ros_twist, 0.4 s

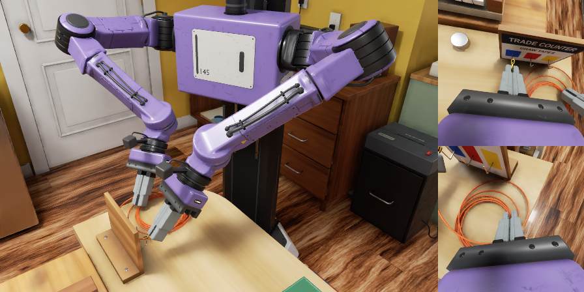R 502 -28 18, 62 9 -78, 15 -99 0, 5. L 603 108 59, 58 -30 -76, -46 -89 0, 4. Camera 1015 482 581, -75 -42 -50, -49 87 0

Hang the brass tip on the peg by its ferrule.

right_twist: {linear: {x: 0.000, y: 0.000, z: 0.000}, angular: {x: 0.00, y: 0.00, z: 0.00}}
right_gripper: {position: 0.006}
left_twist: {linear: {x: -0.002, y: -0.001, z: -0.012}, angular: {x: 0.00, y: 0.00, z: 0.00}}
left_gripper: {position: 0.000}
